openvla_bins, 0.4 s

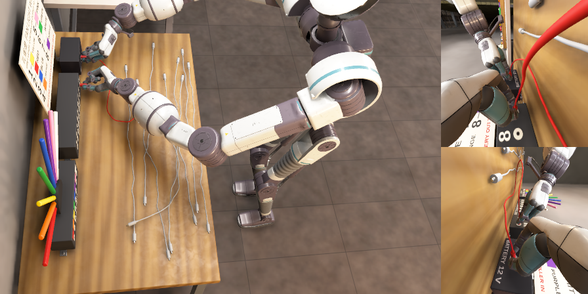R -591 -397 1985, -91 34 24, 14 79 -60, 6, tips 21 40 152, 24 76 155, 9 56 81. L -563 -263 1910, -92 24 29, 12 91 -39, 0, tips 16 -46 152, 24 -71 155, 9 -57 78. Base. Camera 1608, 15 -51 -85

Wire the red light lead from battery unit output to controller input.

128 128 128 128 128 128 18 128 128 128 128 127 129 128 127 133 125 129 127 128 128 128 0 129 130 129 127 126 130 128 129 129 128 128 128
